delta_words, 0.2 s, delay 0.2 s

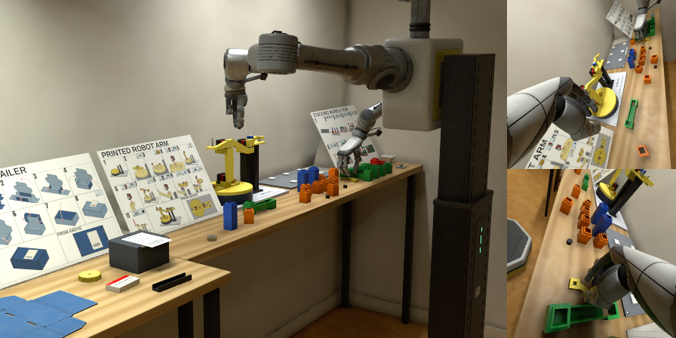R 409 566 2753, 10 99 5, -90 11 -43, 17, tips 16 34 134, 25 67 136, 6 68 135, -11 44 72. L -48 282 2168, 0 100 0, 11 0 -99, 20, tips 16 -32 134, 25 -68 135, 7 -69 135, -11 -44 71. Base. Camera 604, 0 20 98, 100 0 0

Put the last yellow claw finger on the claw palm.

R right 1 down 10 near 1 cw 1 open 1t500500500i500500500m500500500r500500500 L right 0 open 1t500501500r500500499 B500500500
